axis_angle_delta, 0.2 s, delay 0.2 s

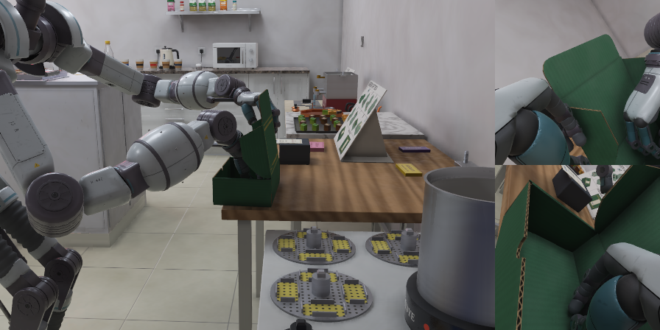R 764 -32 72, 28 -4 -96, 57 81 14, 1, tips 19 50 150, 29 68 152, 6 73 154. L 781 132 212, 37 -44 -82, -53 63 -58, 15, tips 21 -40 153, 29 -74 154, 6 -76 154. Base. Camera 798 -1400 492, -5 97 -25, 100 5 -1

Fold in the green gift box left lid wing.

right position: 0.2 -0.1 -1.6; rotation: -0.35 0.90 -0.26 0.6; gripper: 1.4; thumb: 0.2 -0.9 0.3; index: 0.1 0.7 0.2; middle: 0.0 0.3 0.0
left position: 0.0 -2.7 -0.1; rotation: -0.01 -0.01 1.00 12.4; gripper: 1.9; thumb: 0.0 0.0 0.0; index: 0.1 -0.7 0.2; middle: 0.0 0.0 0.0
base: 0.0 0.0 0.0
